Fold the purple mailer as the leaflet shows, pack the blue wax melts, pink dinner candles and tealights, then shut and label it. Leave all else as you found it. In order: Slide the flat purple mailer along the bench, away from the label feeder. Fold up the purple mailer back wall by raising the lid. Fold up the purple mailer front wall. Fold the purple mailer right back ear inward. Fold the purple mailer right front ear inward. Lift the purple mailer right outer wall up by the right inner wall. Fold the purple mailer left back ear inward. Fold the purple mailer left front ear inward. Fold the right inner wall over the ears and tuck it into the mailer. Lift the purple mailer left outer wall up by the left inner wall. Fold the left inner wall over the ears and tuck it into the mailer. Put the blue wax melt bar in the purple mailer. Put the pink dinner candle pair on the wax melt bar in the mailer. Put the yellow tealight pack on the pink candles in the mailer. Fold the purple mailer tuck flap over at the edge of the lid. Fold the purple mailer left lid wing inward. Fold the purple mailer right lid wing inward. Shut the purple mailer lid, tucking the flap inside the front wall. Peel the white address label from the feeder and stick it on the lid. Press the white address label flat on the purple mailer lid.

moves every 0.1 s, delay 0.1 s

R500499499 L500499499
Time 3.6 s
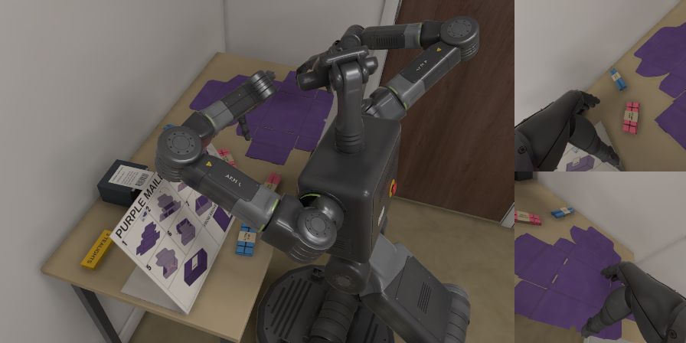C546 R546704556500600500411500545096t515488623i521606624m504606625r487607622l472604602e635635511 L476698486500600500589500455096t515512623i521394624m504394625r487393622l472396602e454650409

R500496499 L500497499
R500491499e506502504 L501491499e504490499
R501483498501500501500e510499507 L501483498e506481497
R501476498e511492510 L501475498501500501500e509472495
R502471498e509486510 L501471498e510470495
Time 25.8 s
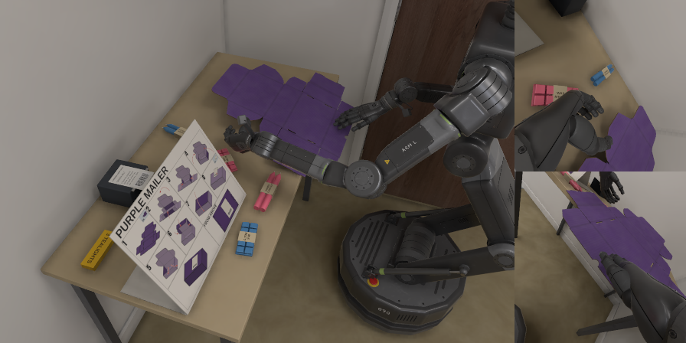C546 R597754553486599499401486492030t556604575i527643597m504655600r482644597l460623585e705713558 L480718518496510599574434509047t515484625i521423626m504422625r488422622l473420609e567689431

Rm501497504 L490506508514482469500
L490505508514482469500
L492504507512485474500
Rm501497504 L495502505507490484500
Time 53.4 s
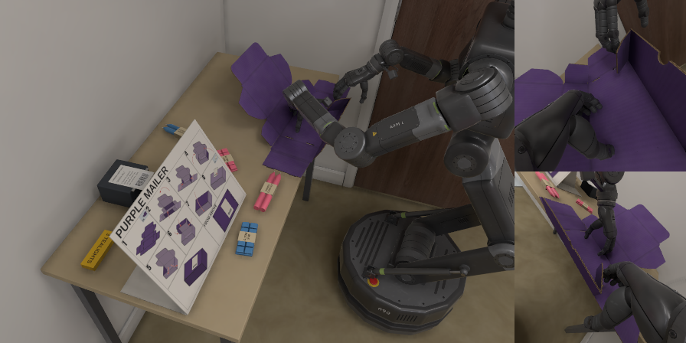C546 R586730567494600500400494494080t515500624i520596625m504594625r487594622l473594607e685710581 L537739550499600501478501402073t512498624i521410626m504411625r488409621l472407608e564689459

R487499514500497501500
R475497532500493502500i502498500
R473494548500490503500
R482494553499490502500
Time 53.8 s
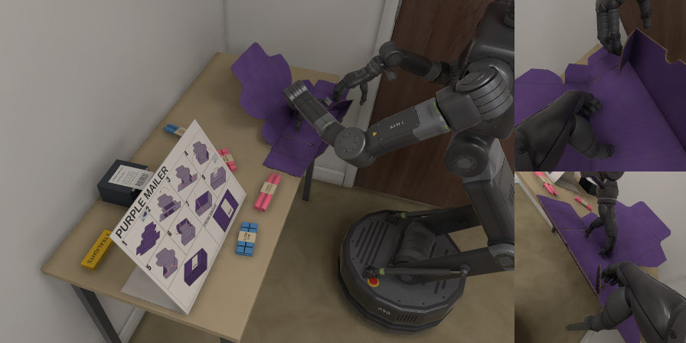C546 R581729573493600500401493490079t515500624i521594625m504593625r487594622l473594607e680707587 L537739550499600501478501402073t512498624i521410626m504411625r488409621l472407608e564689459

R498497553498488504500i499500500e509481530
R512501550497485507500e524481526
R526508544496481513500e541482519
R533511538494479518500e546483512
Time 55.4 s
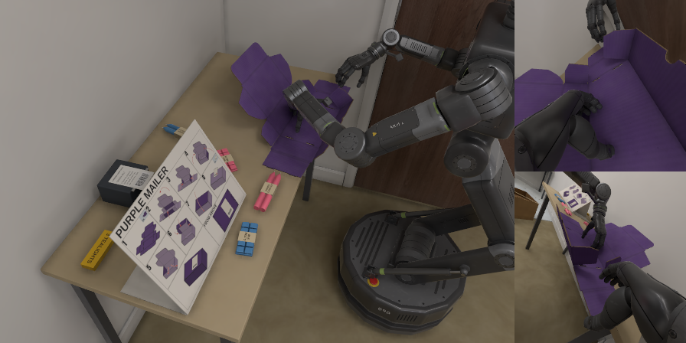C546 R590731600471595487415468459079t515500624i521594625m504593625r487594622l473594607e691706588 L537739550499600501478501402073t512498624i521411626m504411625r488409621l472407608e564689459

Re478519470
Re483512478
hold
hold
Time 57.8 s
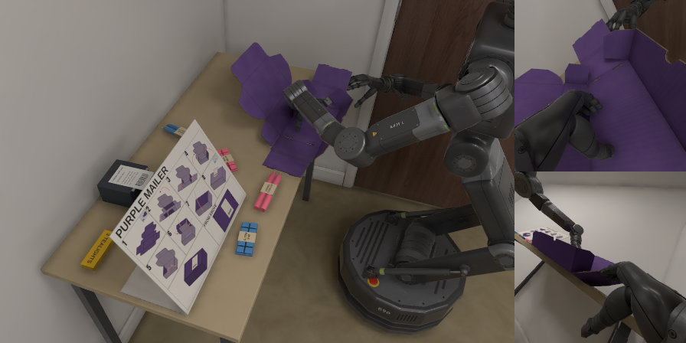C546 R593740596419551470453414481096t515488623i521603625m504606625r487607622l472604602e689716563 L537739550499600501478501402073t512498624i521411626m504411625r488409621l472407608e564689459

R479468478506490486500i500503499
R478475473507489484500i500504499
R477483465509490483500i501504499
R477489463509492484500
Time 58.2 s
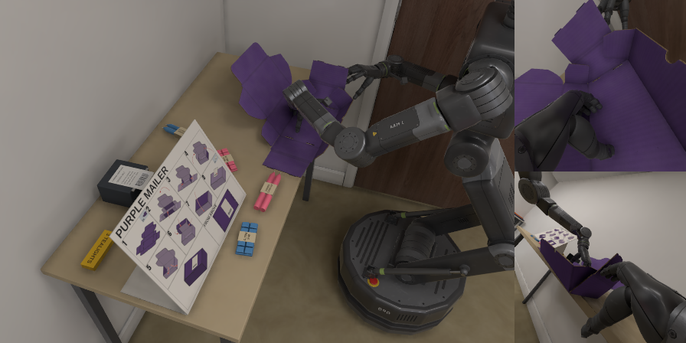C546 R586729587435567465441426468096t515488623i520605624m504607625r487607622l472604602e690714570 L537739550499600501478501402073t512498624i521411626m504411625r488409621l472407608e564689459

R484495473506495490500i501502499
R495498492503498495500
R514501515502501495500
R530500529505503491500
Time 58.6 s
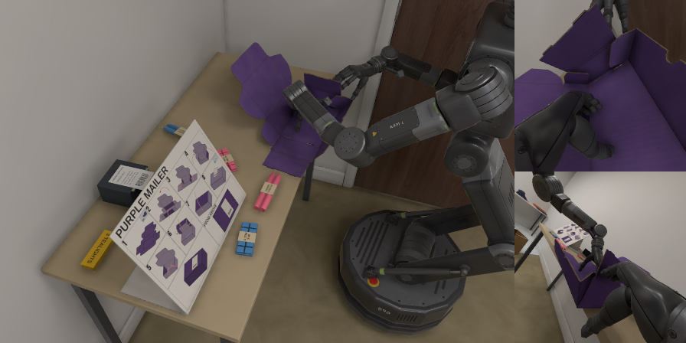C546 R582727579445577467435436459096t515488623i520605624m504607625r487607622l472604602e690713574 L537739550499600501478501402073t512498624i521411626m504411625r488409621l472407608e564689459

R544493529507506486500
R546485516509508483500
R536479496509510480500
R517478477509511480500i500503499e519489509
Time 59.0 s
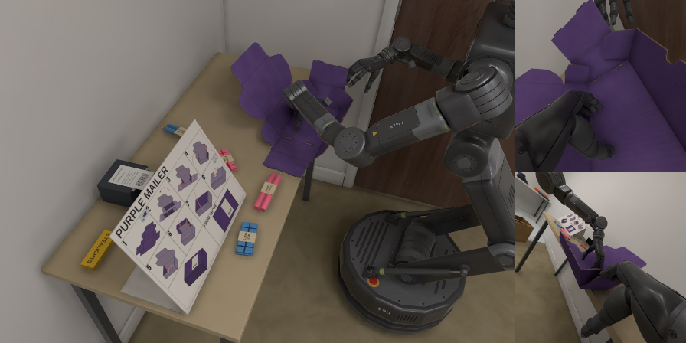C546 R599724588458588479421453460096t515488623i521604625m504607625r487607622l472604602e706706580 L537739550499600501478501402073t512498624i521411626m504411625r488409621l472407608e564689459

R492482460507513480500i500502499e487504502
R471486448506515481500e455518492
R459488443505517482500e429524484
R459489447505516484500e423521479
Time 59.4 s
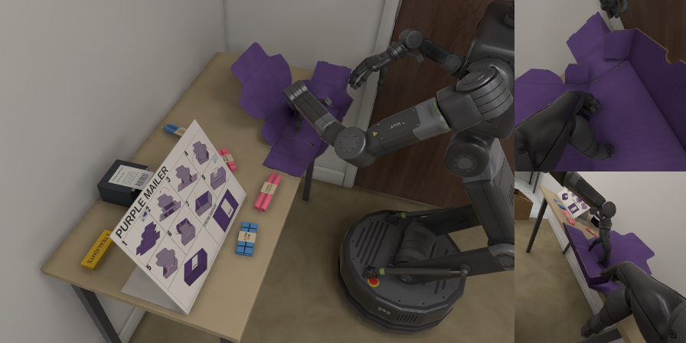C546 R597718573480598493407478471096t515488623i521602625m504607625r487607622l472604602e693710578 L537739550499600501478501402073t512498624i521411626m504411625r488409621l472407608e564689459

R473492466504511489500
hold
R497500500
R499501502
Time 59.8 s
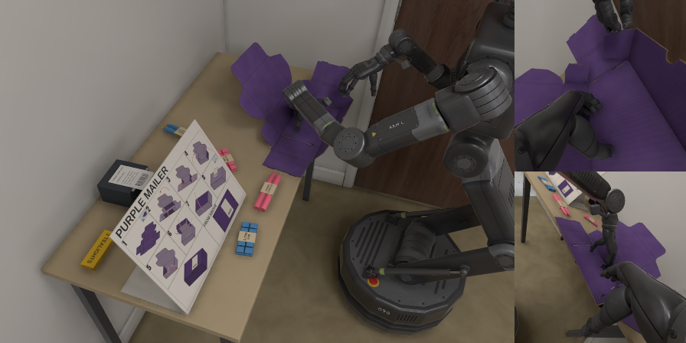C546 R589716562492600499402492483096t515488623i521602626m504607625r487607622l472604602e679713575 L537739550499600501478501402073t513498624i521410626m504411625r488409621l472407608e564689459

hold
hold
hold
R499500502
hold
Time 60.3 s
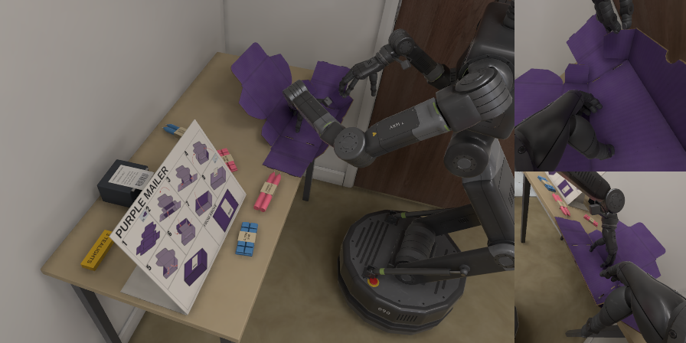C546 R589716562491600499402491482096t515488623i521602626m504607625r487607622l472604602e679713575 L537739550499600501478501402073t512498624i521410626m504411625r488409621l472407608e564689459

hold
hold
R480502484498513503500t500503501i500499500m500496500r500497500l500498501
R463504468496524506500t500508501i500494500m500491500r500491500l500493504e477510465
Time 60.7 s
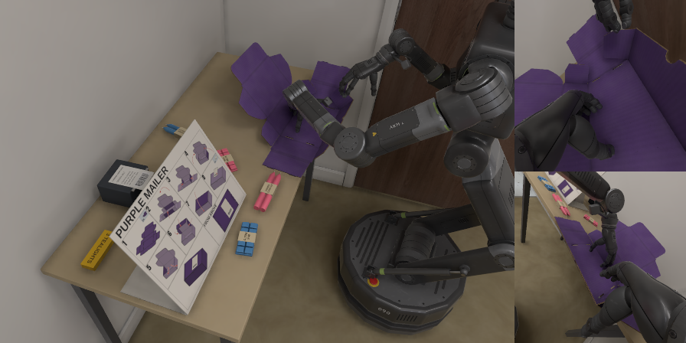C546 R587716561490600499401490486096t515488623i521600626m504606625r487606622l472603603e678714573 L537739550499600501478501402073t512498624i521411626m504411625r488409621l472407608e564689459

R454509460495528507500t500511501i500492500m500488500r500489500l500490505e473508467
R459514468497524506500t499512501i500494499m500488500r500489500l500490505e479502484
R469525483498515504500t499512500i500492499m500488500r500489500l500490503e489498502
R478533496t500502500i500502500m499500500r500495500l500498501e498495517
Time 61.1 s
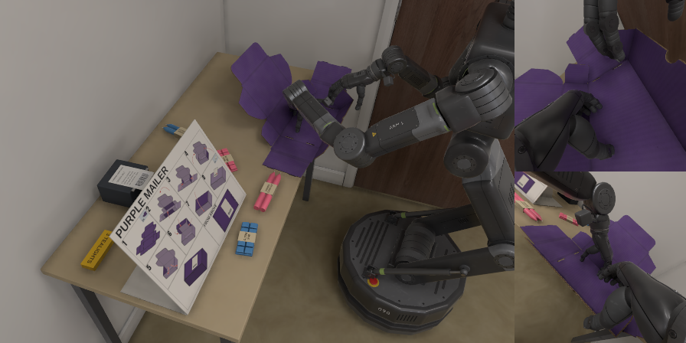C546 R572721548482598498403483518074t515502625i521591626m504591625r487592622l473590609e670716565 L537739550499600501478501402073t513498624i521410626m504410625r488409621l472407608e564689459

R483536507t500510500i500496500m500498500r500495500l500499500e501495519
R482532510t500501500i500498500m500498500r500499500l500498500e499496511
R481527510t500503500i500498500m500495500r500496500e496498503
R480525510t500497500i500497500m500495500e493499501
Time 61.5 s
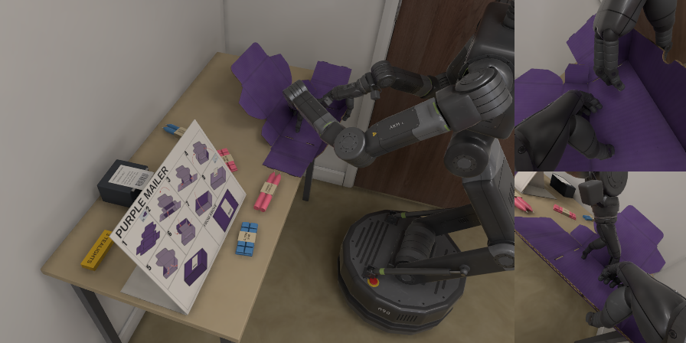C546 R566733551482598498403483519067t515507625i521588626m504588625r487588622l473587609e669714570 L537739550499600501478501402073t512498624i521410626m504411625r488409621l472407608e564689459

R482524509i500497500e494500500
R486523507e496500499
R491521505t500505500i500500499m500499500r500497500l500498500e500500498
R496520503t500508500i500499500m500498500l500497500e502501497
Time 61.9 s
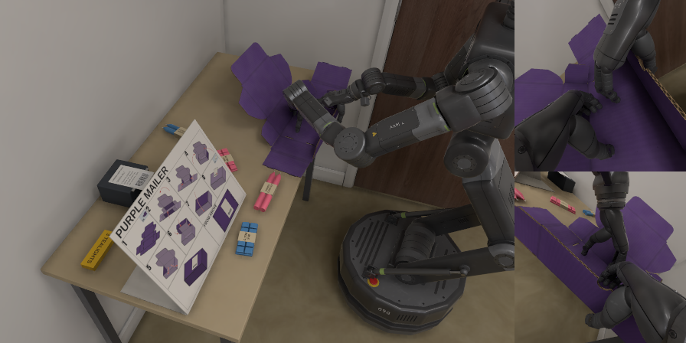C546 R561741553481598498403482519065t515505625i521586626m504584625r487585622l473586609e667714569 L537739550499600501478501402073t512498624i521410626m504411625r488409621l472407608e564689459

R499516501t500509500i500498500m500498500r500496500l500497500e503501498
Rt500509499i500495500m500498501r500496500l500496500
Rt500509499i500495500m500496502r500496500
Rt500511499i500494500m500495502r500497500l500497500
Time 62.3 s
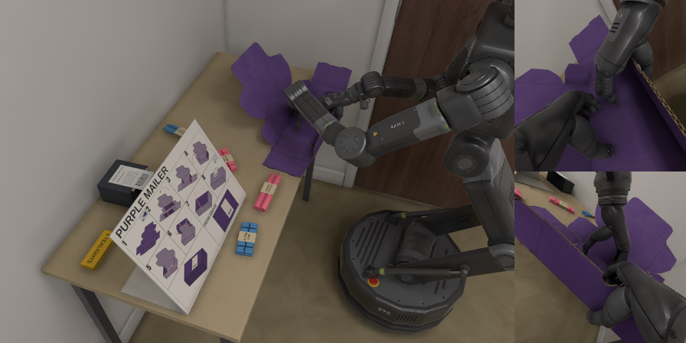C546 R560742553478598499404479519058t515511624i521584625m504583623r487581622l473582609e668714569 L537739550499600501478501402073t512498624i521410626m504410625r488409621l472407608e565688459

Rt500512499i500493500m500495502r500496500l500498500
R501513501t500509500i500495500m500496502 L500506495497501499500
Rt500506500i500497500 L499484494497502499500t503500501i500498500m500498501r500499500l500499500e491491493
Rt500504500i500498500m500497502 L498462487497501499500t503502501i501498500m500498501r500498500l500498499
Rt500504500i500499500m500498502 L497443479499497501500t501503500m500498500
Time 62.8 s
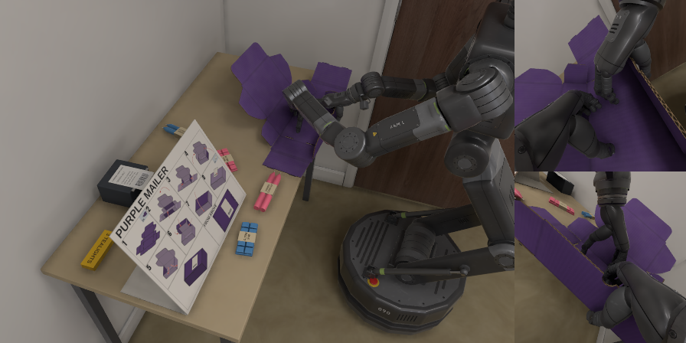C546 R560742553477597499404478518058t515509624i521582625m504581623r487579622l472580609e669714569 L537737549500600499477499403074t515497625i521409626m504408625r488408621l472406608e562686457

Rt500503500i500501500m500499502 L498445465499492499500
L497452456500486497500r500499500
Rt500502500 L491464452501481493500
L483476453502476488500
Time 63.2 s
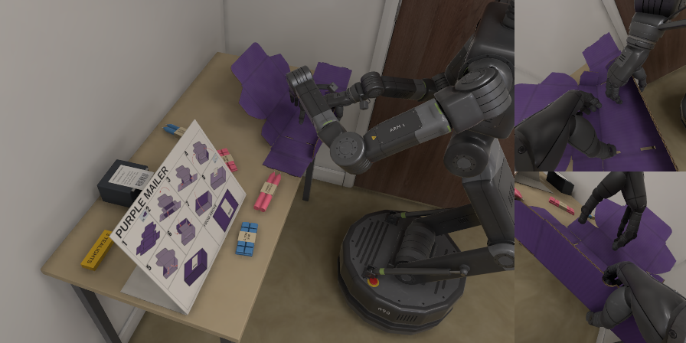C546 R560742553478597499404478518058t515508624i521582625m504581623r487579622l472580609e669714569 L537717535501600499489499401078t515500624i521407626m504407625r488406622l473409608e559682440

Ri500501500 L475489455503473483500
L469498457505470479500
L466504459505469478500
Rt500502500 L463508461504468479500
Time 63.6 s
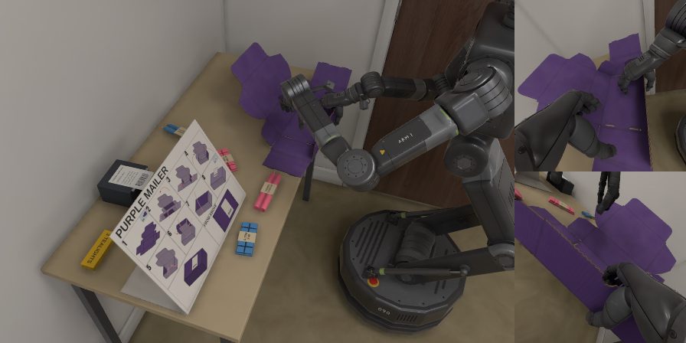C546 R560742553478597500404478518059t515508624i521583625m504581623r487578622l472580609e668714569 L528712518522597509525503403078t515500624i521407626m504407625r487406622l473409608e562682425

L458515468502466482500
L451524476498464487500
L450534490496468491500
L455540505495476495500
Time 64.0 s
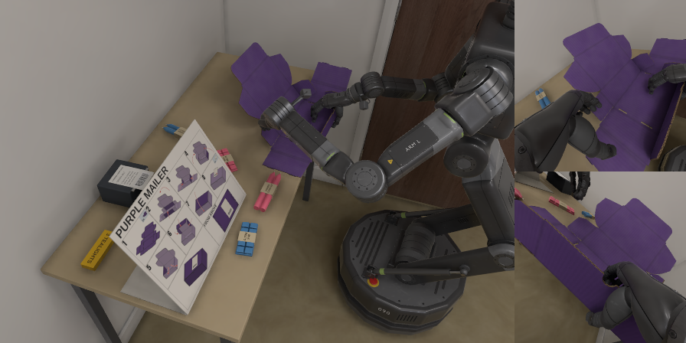C546 R560742553478597500404478518059t515508624i521583625m504581623r487578622l472580609e668714569 L513718507535591524564495424078t515500624i521407626m504407625r487406622l473409608e564683423

L473541521496486498500
L496536534
Rm500500502 L516521535
L527503524
